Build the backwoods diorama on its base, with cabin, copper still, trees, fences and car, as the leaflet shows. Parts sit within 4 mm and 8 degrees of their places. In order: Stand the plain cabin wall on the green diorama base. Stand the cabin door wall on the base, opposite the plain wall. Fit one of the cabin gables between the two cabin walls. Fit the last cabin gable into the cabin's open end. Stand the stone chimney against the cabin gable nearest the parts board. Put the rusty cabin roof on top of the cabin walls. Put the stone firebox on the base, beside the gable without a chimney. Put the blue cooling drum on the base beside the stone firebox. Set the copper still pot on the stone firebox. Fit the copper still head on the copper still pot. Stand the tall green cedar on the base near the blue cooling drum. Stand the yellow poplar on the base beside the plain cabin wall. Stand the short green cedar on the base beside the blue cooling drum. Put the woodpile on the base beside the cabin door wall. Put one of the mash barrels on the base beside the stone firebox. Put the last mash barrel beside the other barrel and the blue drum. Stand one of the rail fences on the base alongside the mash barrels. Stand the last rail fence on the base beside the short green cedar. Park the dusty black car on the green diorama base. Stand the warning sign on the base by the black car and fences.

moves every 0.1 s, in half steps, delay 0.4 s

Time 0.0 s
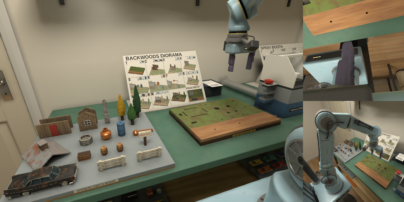C523 R572536400500600500595501530072e572450327

hold
B500505500
B500518500
B500533500
B500543500
B500542500
B500534500
B500516500
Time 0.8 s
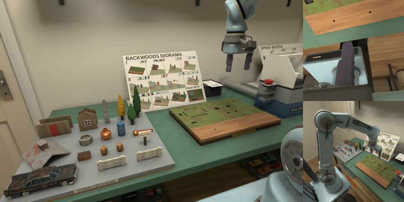C523 R568536399499600500595501530072e569450326

hold
hold
hold
hold
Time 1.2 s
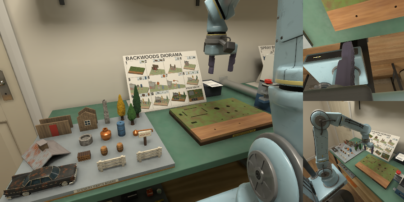C523 R551536393500600500595500530072e553450320

hold
R486492499500504500460
R467484500500508500460
R441488500498516500460
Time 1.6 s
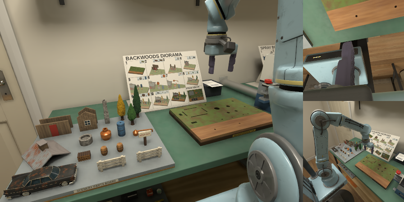C523 R552536394500600500595501530072e552450320

R418500500496524499460
R402510501496528499466
R398516500496530499500
R394520499496532501500
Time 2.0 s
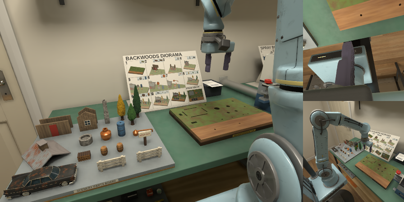C523 R547534394500600500597500526057e551450319

R394522499496532501500
R398522500496530501500
R396522500496530501500
R392522499496532501500
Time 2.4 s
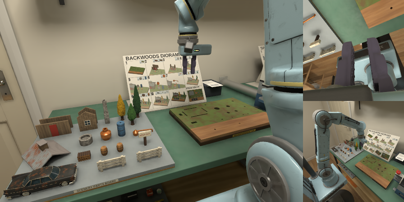C523 R526537394500600496600500503017e546451323

R394522499496532501500
R394522499498532502500
R396522500497530504500
R396520500495530503500
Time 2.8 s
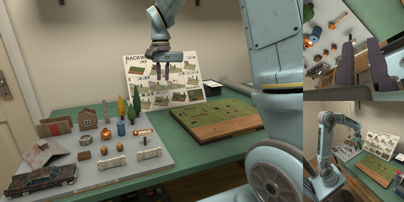C523 R503541393499600493598500480017e537454330

R394522501495532503500
R394522499497532504500
R396520500497530504500
R396520502497530504500
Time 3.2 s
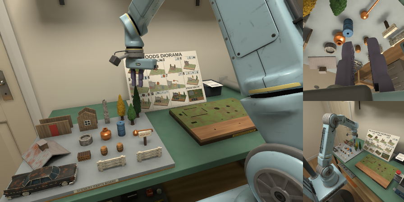C523 R479546393496599491590500457017e526460337

R396522500497532504500
R392522499499532504500
R394522501499530504500
R396522502497530505500
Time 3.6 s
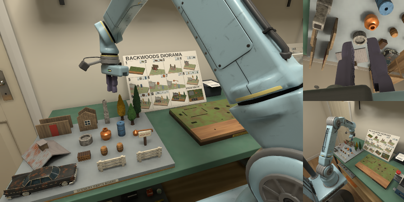C523 R456551393492599489578500437017e512468342

R395522504497532505500
R393522503499532504500
R398524502499530504500
R404530501499528506500
